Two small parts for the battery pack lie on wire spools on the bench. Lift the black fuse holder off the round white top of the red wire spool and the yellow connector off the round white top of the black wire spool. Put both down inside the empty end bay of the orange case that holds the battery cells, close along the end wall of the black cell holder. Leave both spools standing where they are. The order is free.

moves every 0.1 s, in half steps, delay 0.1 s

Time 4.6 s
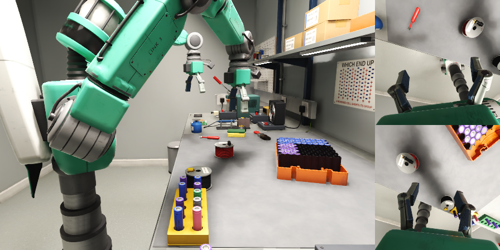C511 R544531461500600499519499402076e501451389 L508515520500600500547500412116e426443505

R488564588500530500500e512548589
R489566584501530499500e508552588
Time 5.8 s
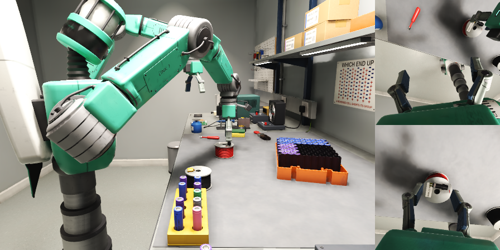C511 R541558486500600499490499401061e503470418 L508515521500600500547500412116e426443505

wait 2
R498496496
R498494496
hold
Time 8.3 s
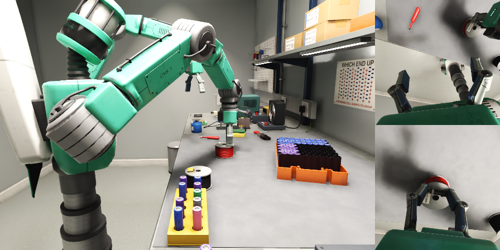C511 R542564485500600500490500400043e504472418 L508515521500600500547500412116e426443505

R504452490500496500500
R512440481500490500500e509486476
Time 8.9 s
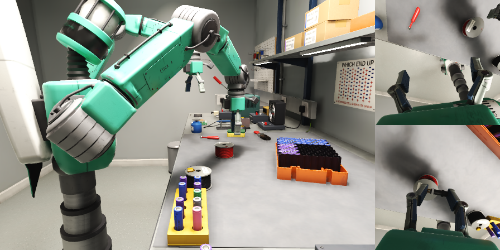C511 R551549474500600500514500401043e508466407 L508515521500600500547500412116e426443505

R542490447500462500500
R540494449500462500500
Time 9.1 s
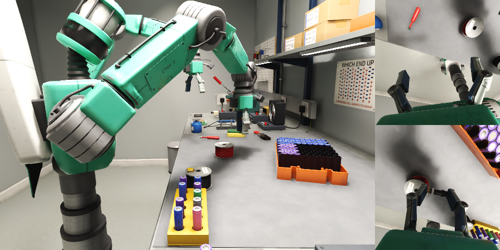C511 R555549470500600501524501403043e511466402 L508515521500600500547500412116e426443505

R538498451500464500500
R537498452499464499500
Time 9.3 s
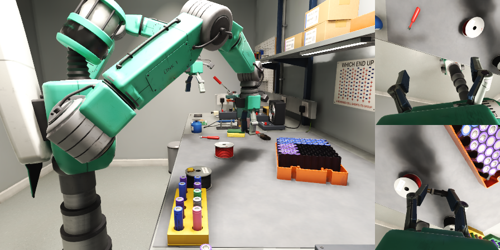C511 R559549465499600501537501407043e514467398 L508515521500600500547500412116e426443505

R537496452499464499500e530518462
R537496452500464500500
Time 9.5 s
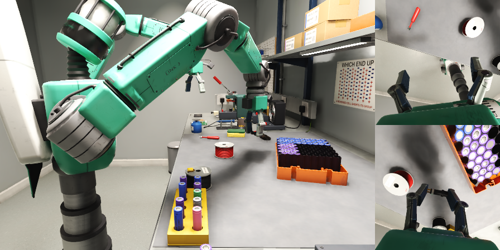C511 R563549460500600500549500413043e516468394 L508515521500600500547500412116e426443505

R537498452500464500500
R536498454500464500500
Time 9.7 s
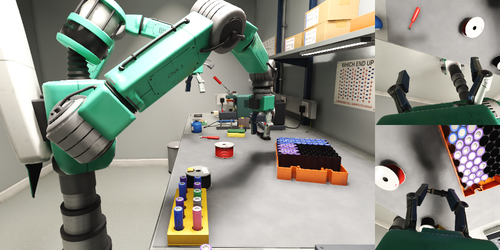C511 R567549455499600500561501420043e519469389 L508515520500600500547500412116e426443505

R537496452500464497500
R537496452500462497500
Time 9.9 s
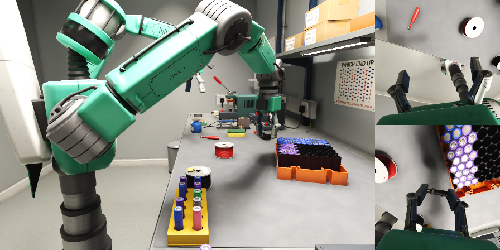C511 R571549450500600500571500429043e521470385 L508515520500600500547500412116e426443505

R538500451500462500500
R540502449500464500500
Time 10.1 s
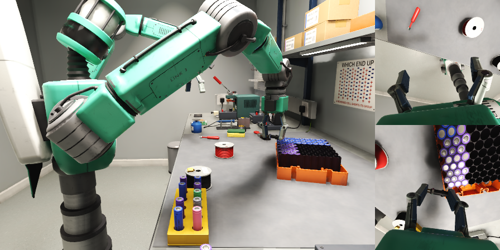C511 R577549444500600500582501443043e523472382 L508515520500600500547500412116e426443505

R541508451500466500500
R538514451499466499500
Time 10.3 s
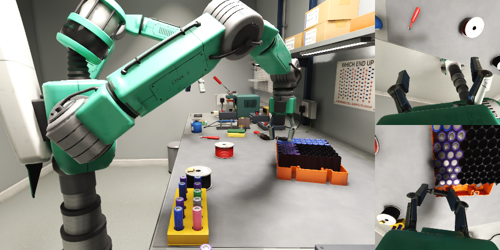C511 R580550440499600501587501451043e525474378 L508515520500600500547500412116e426443505

R534516455499472499500
R527518462499476499500
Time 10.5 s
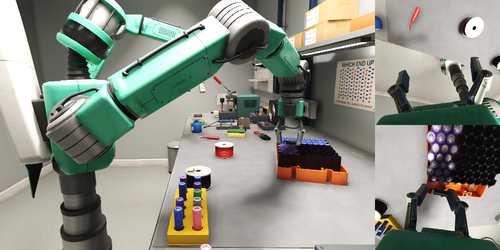C511 R585553434500600500593500462043e527476375 L508515520500600500547500412116e426443505

R520516473500484500500
R514510483500490500500
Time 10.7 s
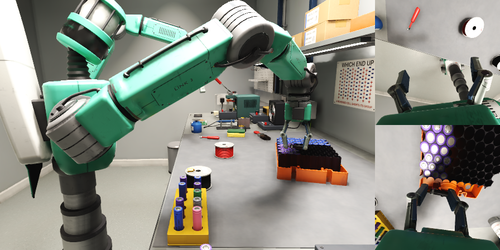C511 R588555431499600500595501467043e528478374 L508515520500600500547500412116e426443505

R505504491
R499500499499498499500
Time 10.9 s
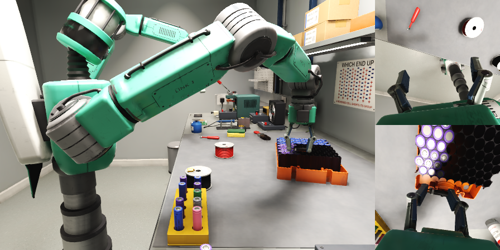C511 R588555430499600500595501469043e529479373 L508515520500600500547500412116e426443505

hold
hold
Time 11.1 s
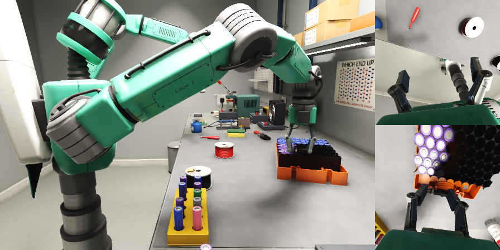C511 R588556431500600500595500469043e529479373 L508515520500600500547500412116e426443505

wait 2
R496494502
R494494503e506512500
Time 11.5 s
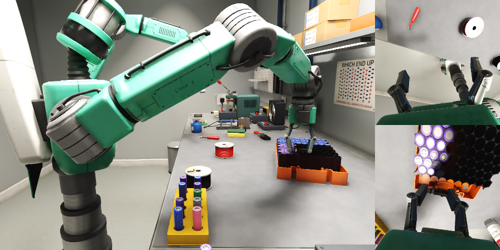C511 R588555431500600500595500469043e529479373 L508515520500600500547500412116e426443505

Re507514498
hold
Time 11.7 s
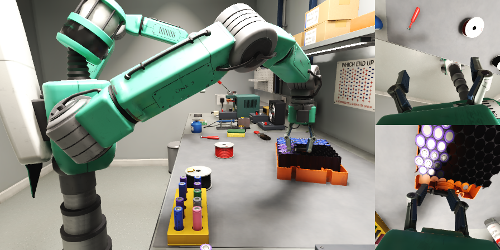C511 R588555431500600500595500469043e529480373 L508515520500600500547500412116e426443505

hold
hold
R496508502
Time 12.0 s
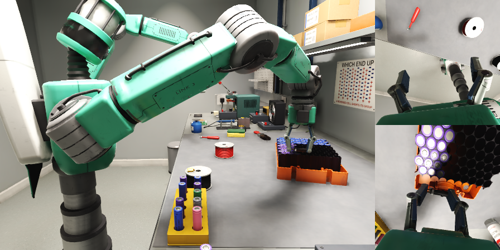C511 R588555431500600500595500469043e529480373 L508515520500600500547500412116e426443505

R497522500
R496538499
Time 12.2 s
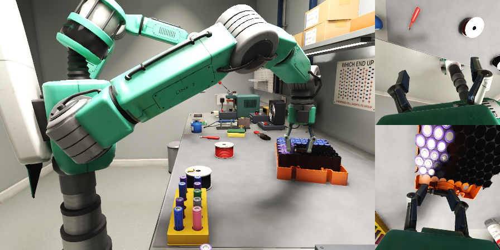C511 R588558431500600500595500469043e530481373 L508515520500600500547500412116e426443505

R496548499503500500500
R497554500
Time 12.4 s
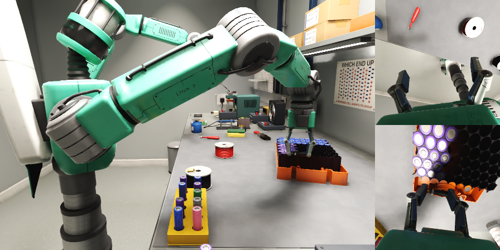C511 R588562431500600500595500469043e530483373 L508515520500600500547500412116e426443505

R497554500
R497546500
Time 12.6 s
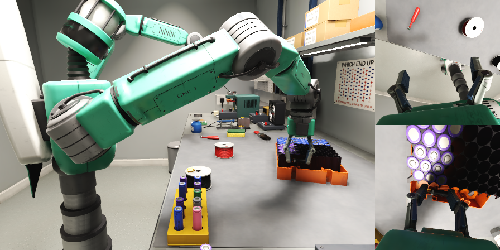C511 R588568431499600501595501469043e532485373 L508515520500600500547500412116e426443505

R497536500
R497524500
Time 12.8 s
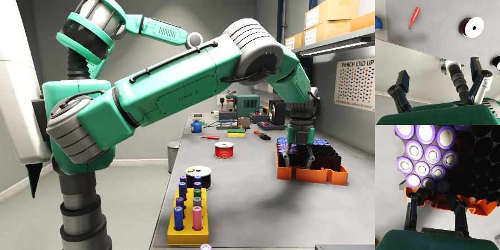C511 R588574431499600501595501469043e532487374 L508515520500600500547500412116e426443505

R497516500499500499510
hold
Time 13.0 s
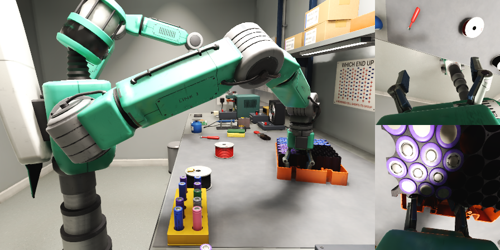C511 R588576431500600501595501469043e533488374 L508515520500600500547500412116e426443505

hold
hold
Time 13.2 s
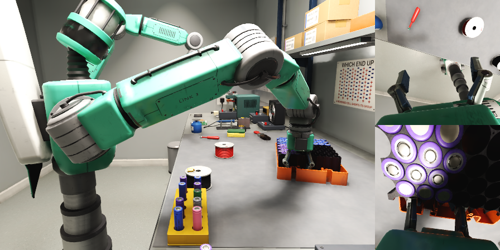C511 R588576431500600500595500469043e533488374 L508514520500600500547500412116e426443505

hold
hold
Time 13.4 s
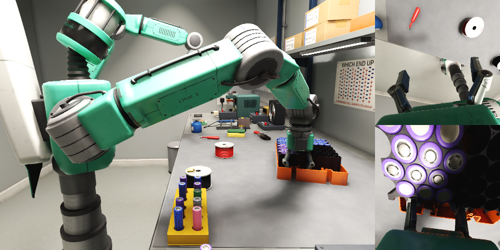C511 R588576431500600500595500469053e533488374 L508515520500600500547500412116e426443505

R497498500
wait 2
R497482500
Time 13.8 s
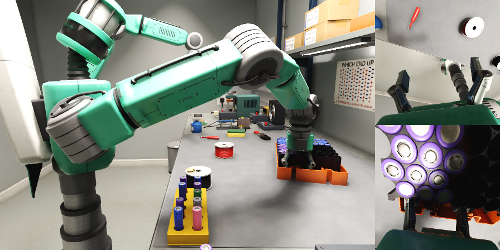C511 R588576431500600500595500469053e533488374 L508515520500600500547500412116e426443505

R497466500
R497444500
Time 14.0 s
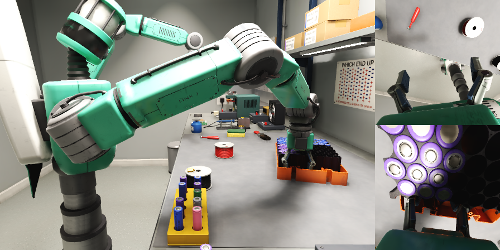C511 R588573431500600500595500469053e532487374 L508515520500600500547500412116e426443505

R496432502
R496422502
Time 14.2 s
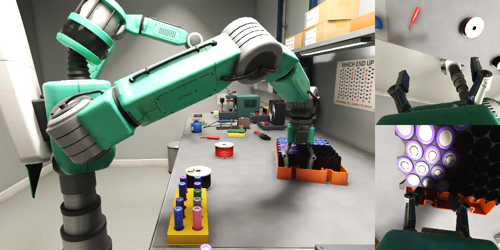C511 R588567431500600500595500469053e531484373 L508515520500600500547500412116e426443505

R493420499500498500490
R476426496500496500500e487472485
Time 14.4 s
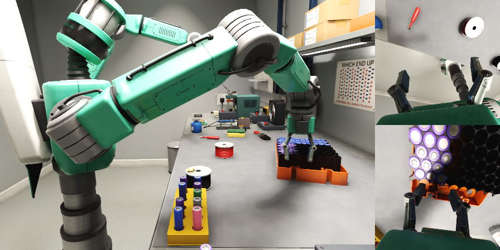C511 R588559431500600501595500469053e529480373 L508515520500600500547500412116e426443505

R450438494500494500481
R425456489500492500500
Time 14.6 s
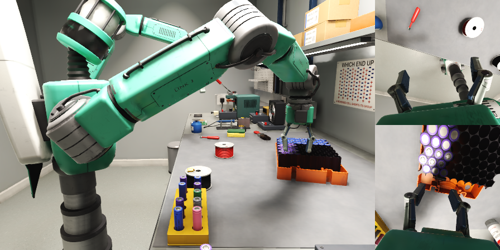C511 R581551430500600501596500472038e527475369 L508515520500600500547500412116e426443505

R405470487500488500500
R395484486499486501500
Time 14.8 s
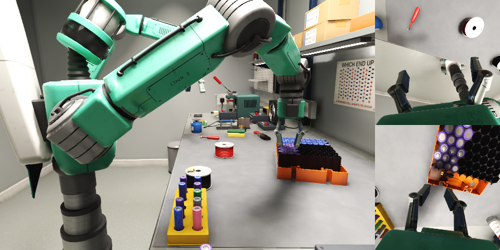C511 R571549428501600501597500477034e523470364 L508515520500600500547500412116e426443505

R392492483499486501500e473468455
R392498483499484501500e476474458
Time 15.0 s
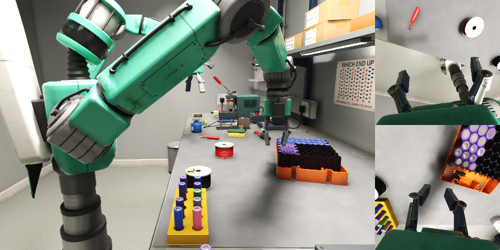C511 R563549427501600500598500480034e519465359 L508515520500600500547500412116e426444505

R393498484499484501500e475476462
R395496486500484500500
